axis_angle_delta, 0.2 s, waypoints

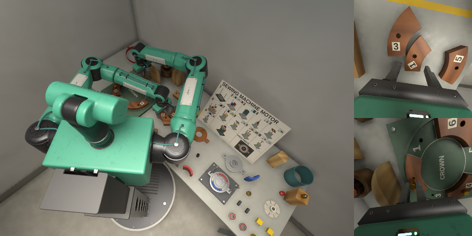R 640 1 99, 0 0 -100, -73 68 0, 16. L 400 -152 46, 0 0 -100, -76 65 -1, 64. Base. Camera -146 -245 1015, 47 0 -88, 8 -100 4

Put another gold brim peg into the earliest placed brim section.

right position: -0.2 0.1 -0.3; rotation: 0.76 -0.65 0.01 0.9; gripper: 0.0
left position: -0.1 -0.1 -0.5
base: 0.0 0.0 0.0
